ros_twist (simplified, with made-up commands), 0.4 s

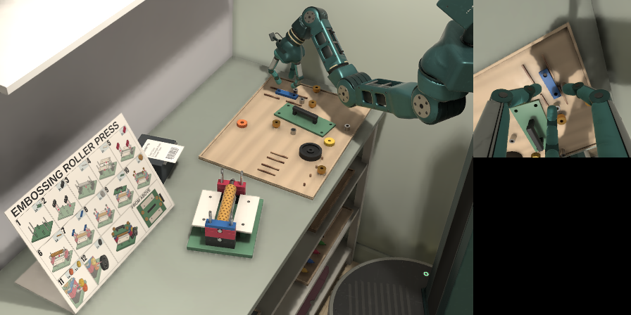R 460 -439 71, -1 -6 -100, -98 -20 2, 41, tips 0 -29 152, 25 14 153, -25 14 153. Base. Camera 451 1415 1303, 7 -76 -65, -99 -10 1

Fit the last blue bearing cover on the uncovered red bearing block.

twist: {linear: {x: 0.004, y: 0.010, z: 0.001}, angular: {x: 0.12, y: 0.00, z: -0.10}}
gripper: {position: 0.041}
thumb: {thumb_x: 0.000, thumb_y: 0.000, thumb_z: 0.000}
index: {index_x: 0.000, index_y: 0.000, index_z: 0.000}
middle: {middle_x: 0.000, middle_y: 0.000, middle_z: 0.000}
cmd_vel: {linear: {x: 0.000, y: 0.000}, angular: {z: 0.000}}
